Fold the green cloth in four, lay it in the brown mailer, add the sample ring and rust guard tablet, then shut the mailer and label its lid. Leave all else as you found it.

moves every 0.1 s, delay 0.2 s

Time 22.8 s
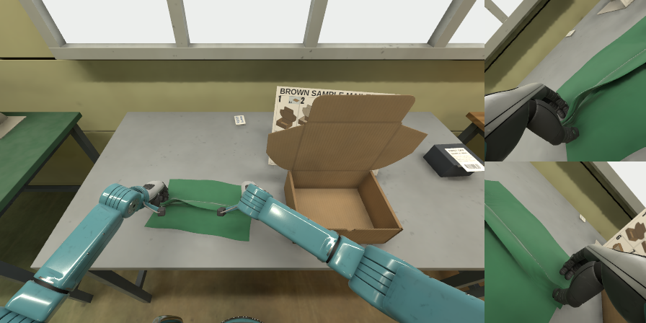C548 R502658342500600500502500600029t514525624i521569625m504569625e560603272 L430659342500600500498500400030t515476624i521432625m504431625e406606250 E500548

R501506500t501503501
Ri500496500m500496500 L500506499t500495500m500505500
R502505500t501498500i500496500m500496500 Lt501495500i500504500m500505500
R502505500i500496500m500496500 Lt501495500i500504500m500505500
Rt501497500i500496500m500496500 L499505499t501495500i500504500m500505500
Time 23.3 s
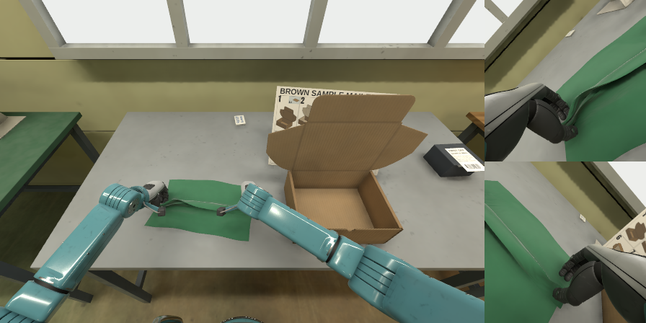C548 R502658342500600500502500600023t514526624i521565625m504565625e559603272 L430659342500600500498500400021t514472624i521436625m504436625e406606250 E500548

R501504500i500496500m500496500 Lt500495500i500504500m500505500
Ri500496500m500496500 Lt500495500i500504500m500505500
Ri500496500m500496500 Lt500495500i500504500m500506500
Ri500495500m500496500 Lt500495500i500504500m500506500
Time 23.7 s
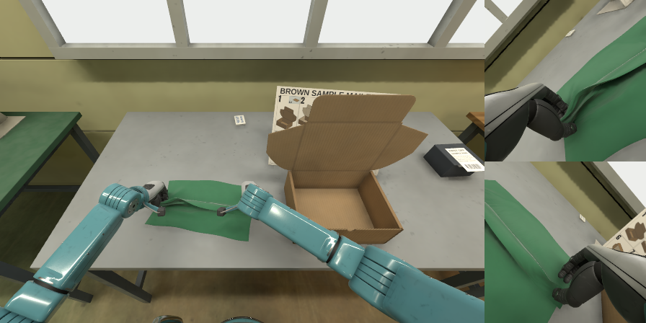C548 R502658342500600500502500600019t514525624i521560625m504560625e560603272 L430659342500600500498500400011t515467624i521441625m504442626e406606249 E500548

Ri500495500m500496500 Lt500495500i500504501m500506500
Ri500495500m500495500 Lt500495500i500504501m500506500
Ri500495500m500495500 L500506499t500494500i500506500m500505500
Ri500495500m500495500 Lt501495499i500507498m500504499
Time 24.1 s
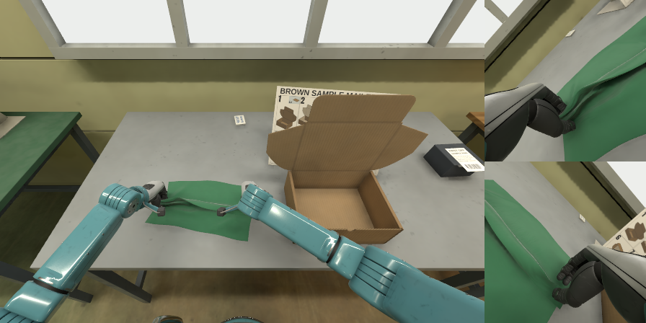C548 R502658342500600500502500600014t514525624i521555625m504555625e560603272 L430658342500600500498500400001t515463625i521445626m504449626e406606249 E500548

Ri500495499m500495500 Lt502483495i499511496m500506497
R501505499t501500501m500497500 L500506498t503471488i498519492m501511494
Rt502513498i499492497m500497498 Lt505461481i497524488m502514492
Rt503526492i498485493m500493495
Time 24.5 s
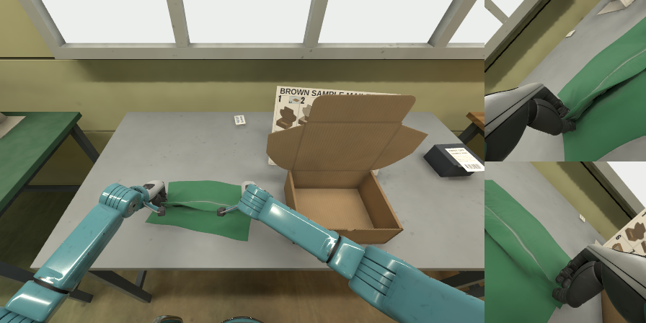C548 R502658342500600500502500600008t515525624i521549625m504549625e560603272 L430658342500600500498500400000t514463626i521450625m503451627e406606249 E500548

Rt504534487i497480489m501490494
hold
Rt504531487i497481489
Rt504532487i497480489m503490495
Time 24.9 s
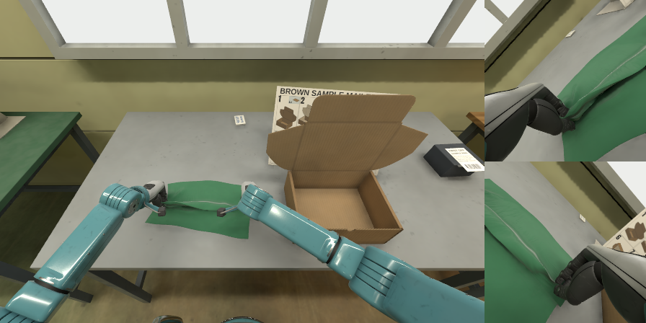C548 R502658341500600500502500600000t515531623i521545624m503546623e560603272 L430658342500600500498500400000t514462625i521450626m502451626e406606249 E500548

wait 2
Rt504533486
R501503500 L498503498
R501491500499501500500 L498491498
R501480500 L498479499
R501481501t504533486 L500480500
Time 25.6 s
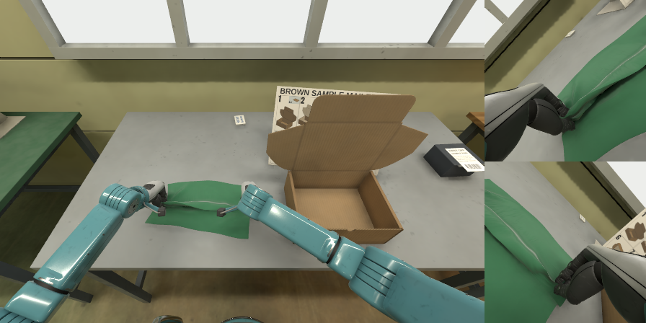C548 R502658341500600500502500600000t515532624i521546624m503546624e560603272 L430658342500600500498500400000t514462625i521450626m502451626e406606249 E500548

Rt505533486
hold
R500500500
hold
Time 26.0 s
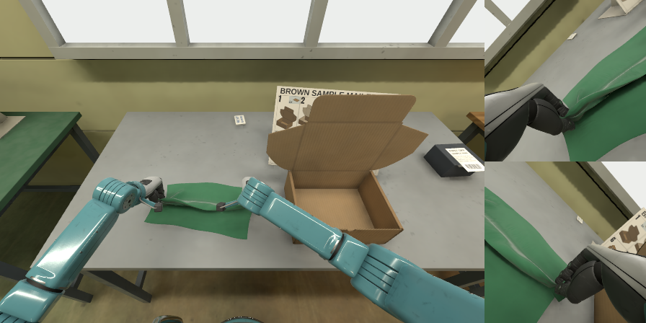C548 R503652341500600500503500600000t513533624i521545624m503544623e561603272 L430652341500600499498499400000t514462625i521450625m502450627e404605249 E500548

hold
R500500500t505531487i497481490m502493496 Lt506464482i497521489m503513492
Rt504520493i499493496m501501499 Lt504478490i499510495m502504496
Rt502502499i500513502m500516502 Lt502500497i500491500m501488499
Rt502491500i500522501m500521502 Lt501513499i499483501m501483499
Rt502488501i500521501m501518501 Lt501516500i499481500m501484499
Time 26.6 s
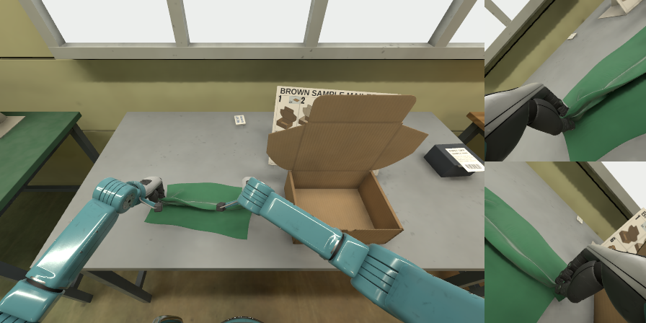C548 R503652341500600500503500600000t513534624i521545624m504544624e561603272 L430652341500600499498499400000t514462625i522450626m503450627e404605249 E500548

Rt500489501i500515500m501513500 Lm501489499
Rt500496501i500506500m500506500 Lt500506501i500495500m500496500
Ri500501500 Lt500501500i500499500
Li500501500
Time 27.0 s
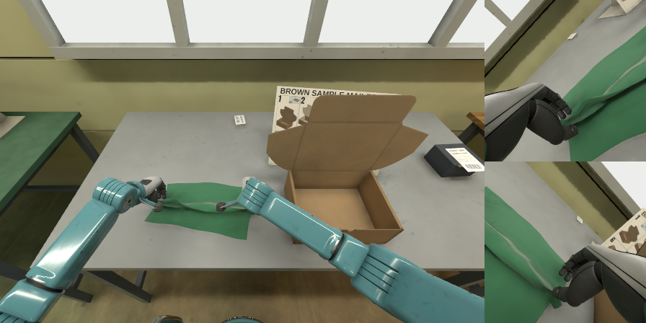C548 R503652341500600500503500600026t515525624i521568625m504566625e561603272 L430652341500600499498499400028t515475624i521432626m504432625e404605249 E500548

Lt500499500
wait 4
R497502499500503500500t500497500i500503500m500503500 L503502501500506500500t500502500i500498500m500498500
R493504498500506500500t500495500i500505500m500505500 L507504502500512500500
R491507498500508500500 L509507503500515500500t500502500
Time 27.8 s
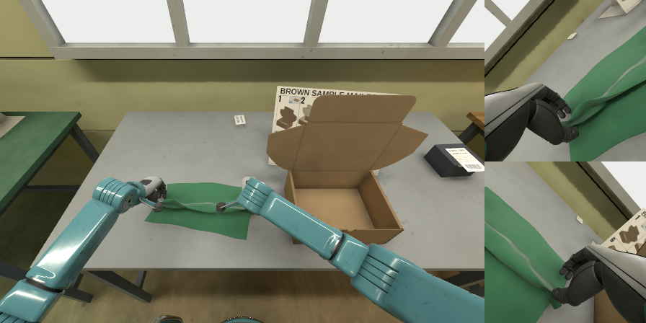C548 R503652341500600500503500600029t515525625i521569625m504569625e561603272 L430652341500600499498499400029t515475624i521431626m504431625e404605249 E500548

R491509498500509500500 L509508503500515500500
R495513499 L506512501500510500500
R498514499 L503514500
R499513499 L502513500
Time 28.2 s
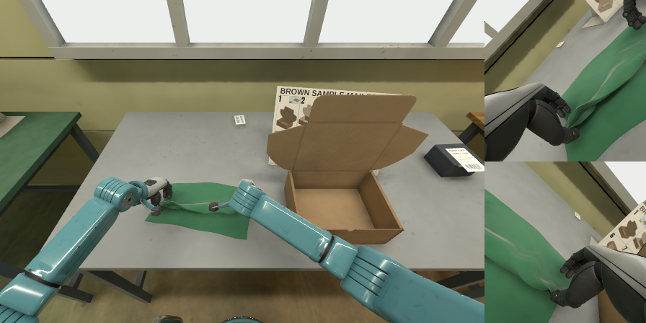C548 R500655340500600499513500599038t515520625i521574625m504574625e555603271 L433655342500600499479499402033t515477624i521429626m504429625e402603252 E500548

R499510499 L501509500
Ri500501500 L500507499
Rt501499500 L499507499499501500500i500498500
R501507500 Lm500498501
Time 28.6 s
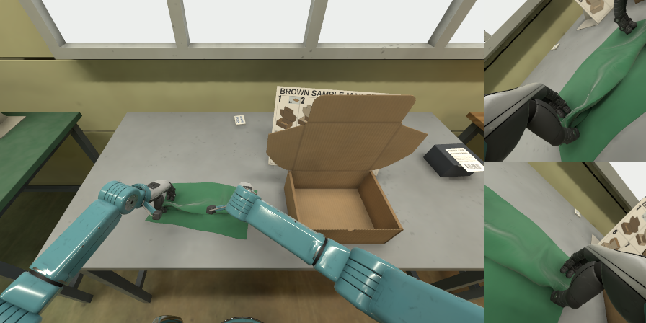C548 R499659341500600500515500599039t514520624i521574625m504574625e553604271 L434659343500600500475500403033t515478624i521430625m504430625e403604253 E500548

Rm501501500
Li501498500
Rt502493500i499507500m501508501 L499507499499499500500t500506500i501492500m500492501
R501505499t502486500i499515500m500515501 L499505499499498500500t500514500i501485500m500484500
R502504499t503478499i499522499m500522500 L499504499499498500500t500522499i500478499m500476499
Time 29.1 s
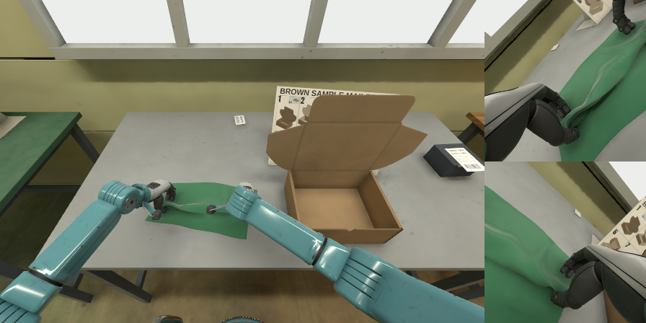C548 R498659341500600500515500599039t514519624i521574625m504574625e553604271 L434659343500600500475500403033t515478624i521429625m504430625e402603253 E500548

Rt502473498i500526498m500528499 L499504499499498500500t501527498i500474498m501472498
Rt501473496i500521498m500530497 L499504499499498500500t501529496i499472496m501471497
R501503500499499500500t499484498i501509500m500529496 L499503499499498500500t501526494i499487499m501471496
Rt498496500i501502500m500520496 L499502500499497500500t500510498i500498501m500477496
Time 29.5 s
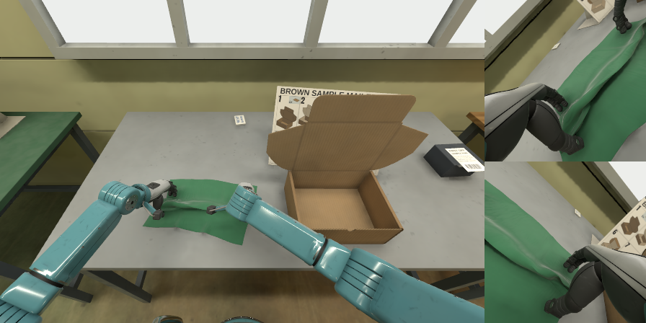C548 R499659340500600500515500599081t517499624i520596625m505593625e553604271 L434659343500600500477500403075t515497624i522407625m504408624e403604252 E500548

R501502501500499500500t499504502 L499502500t500498502i500502502m500486498
Ri501498501m500492503 L499502499500498500500t499493503i500502501m499505503
R501503500m499485505 L499504499500498501500m499515505
Rt499503501m499485504 L499504500499498501500i500502501m499516505
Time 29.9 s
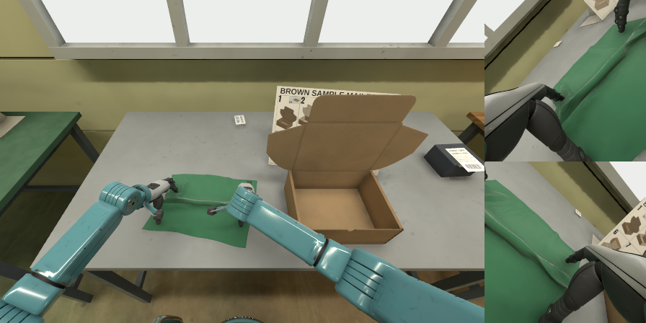C548 R499659340500600500514500599096t516485622i521607624m505623620e554604270 L434659343500600500480500402096t516517621i521393624m505377620e404604252 E500548

R502503500499499500500t499504501 L499504499499498500500m500509502
Ri500499500m500492501 L498504499498497500500t500498501m500506502
Rm500493502 Lm500507502
Rt500502501m500493502 L499505499498498501500t501498501
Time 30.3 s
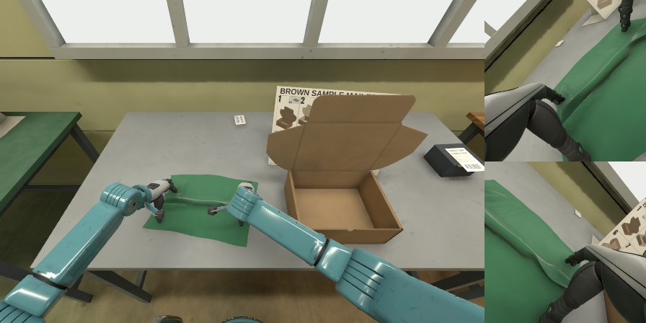C548 R499659341500600501513499599096t515487623i522605624m504611624e554604271 L433659343500600501482501402096t515513622i521395624m504389624e404605251 E500548

R501505500499499500500m500493502 L498505498499497500500t501499501i500499500m499507502
R501505499i500501500 L498505498498497500500m499507501
R501504499m501494502 L498505498498498500500m499507501
L499505499498498501500t501500500
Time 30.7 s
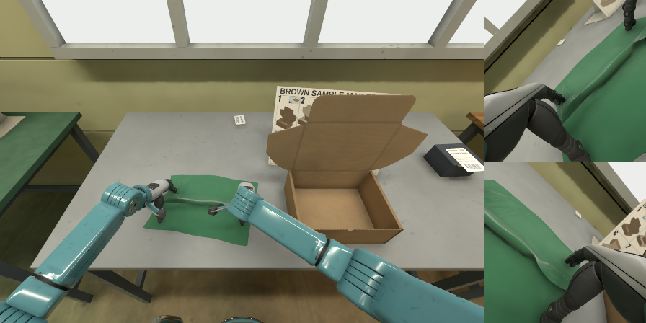C548 R499659341500600501512499599096t515488623i522605624m504608625e554604271 L433659343500600501486501401096t515512623i521395624m505391625e405605251 E500548

R502505499m501494501 L499504498498497500500m499506501
R501505499498499500500 L499504498498497500500m499505502
R501504499t499500500m500495501 L499504499498498500500
L499505499498498500500t499500500
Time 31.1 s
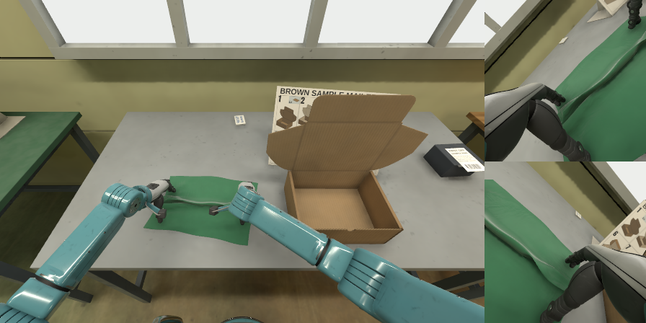C548 R500659341500600501512499599096t515489623i522606624m504606625e555604271 L433659343500600501489501401096t516512623i521396625m504394625e406606250 E500548

R501504499m500497501 L498505499498497500500
R502504499499499500500t500499500 Lm500502501
L498505498497497501500
Rm499498501 L498504498
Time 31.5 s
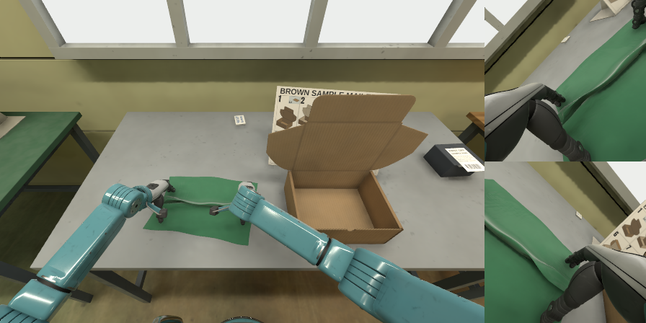C548 R500659341500600501511499599096t515489623i522606624m504605625e555604271 L433659343500600502491502400096t515512623i521396625m504396626e406606250 E500548

Lm499501500
L498505499
Rm499499501
hold
hold
